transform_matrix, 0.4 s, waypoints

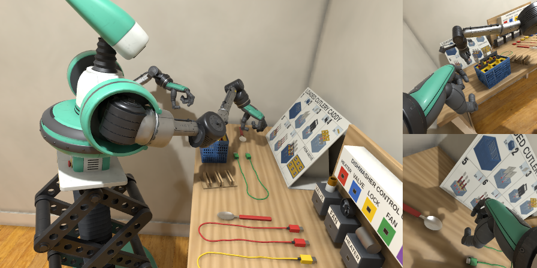R 653 -4 75, -5 -8 -100, 86 -51 0, 19, tips 17 23 106, 17 71 107, 6 43 74, -10 40 66, -22 39 59. L 414 202 138, 7 -48 -87, -73 57 -37, 19, tips 16 -23 107, 17 -71 108, 6 -43 74, -10 -41 66, -21 -40 59. Base. Camera -87 -865 583, 44 79 -43, 89 -46 7
right matrix: 0.505 0.862 -0.048 0.653 0.858 -0.507 -0.077 -0.004 -0.091 -0.002 -0.996 0.075; gripper: 0.019; thumb: 0.017 0.023 0.106; index: 0.017 0.071 0.107; middle: 0.006 0.043 0.074; ring: -0.010 0.040 0.066; little: -0.022 0.039 0.059
left matrix: -0.675 -0.734 0.070 0.414 -0.666 0.567 -0.484 0.202 0.316 -0.374 -0.872 0.138; gripper: 0.019; thumb: 0.016 -0.023 0.107; index: 0.017 -0.071 0.108; middle: 0.006 -0.043 0.074; ring: -0.010 -0.041 0.066; little: -0.021 -0.040 0.059
base: 0.000 0.000 0.000

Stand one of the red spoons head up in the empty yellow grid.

right matrix: 0.505 0.862 -0.047 0.653 0.859 -0.507 -0.076 -0.004 -0.090 -0.002 -0.996 0.076; gripper: 0.020; middle: 0.006 0.044 0.074; little: -0.021 0.040 0.058
left matrix: -0.676 -0.734 0.070 0.414 -0.666 0.567 -0.486 0.203 0.317 -0.375 -0.871 0.138; gripper: 0.020; thumb: 0.016 -0.023 0.106; ring: -0.010 -0.041 0.065
base: 0.007 0.021 0.060
